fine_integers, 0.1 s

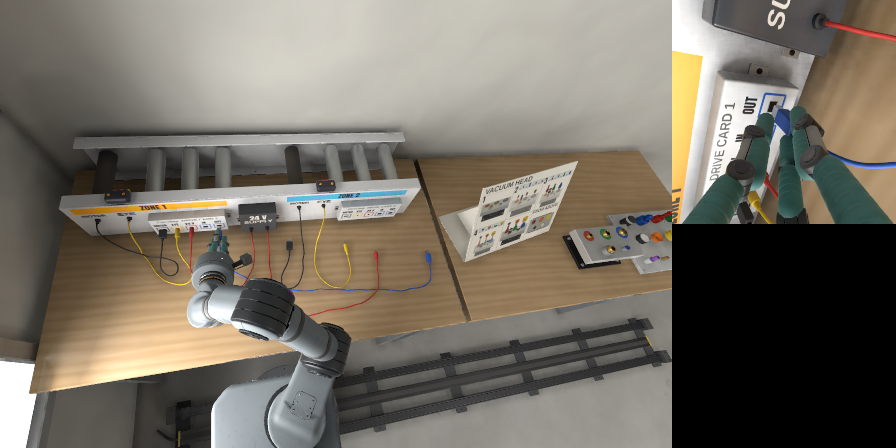R 563 175 77, 84 0 -54, -27 -87 -42, 19. Base. Camera 132 43 1004, 42 -22 -88, -17 -97 16
56274,17521,7709,-24726,6609,-13450,1883,0,0,0

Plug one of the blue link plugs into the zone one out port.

56414,17545,7709,-24728,6623,-13449,0,-1,1,-1
